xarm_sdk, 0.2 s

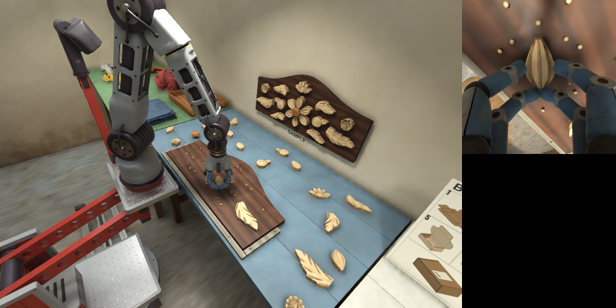R 529 -229 56, 0 0 -100, 85 -52 0, 30, tips 19 -21 147, 18 25 147, -18 8 143, -18 -7 142. Base. Camera 203 -753 669, 47 64 -60, 81 -58 1
arm.set_servo_cartesian([529.4, -228.6, 56.1, 180.0, 0.0, 58.5])
arm.set_gripper_position(201)
arm.move_thumb(18.9, -21.3, 147.1)
arm.move_index(18.4, 24.5, 147.1)
arm.move_middle(-18.4, 8.0, 142.7)
arm.move_ring(-18.4, -6.6, 142.4)
base.move(0.0, 0.0, 0.0)

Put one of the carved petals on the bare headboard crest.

arm.set_servo_cartesian([529.5, -229.1, 55.5, 179.9, -0.1, 58.5])
arm.set_gripper_position(100)
arm.move_thumb(18.9, -9.4, 143.0)
arm.move_index(18.4, 6.9, 142.0)
arm.move_middle(-18.4, 6.3, 141.7)
arm.move_ring(-18.4, -5.3, 141.9)
base.move(0.0, -0.1, 0.0)
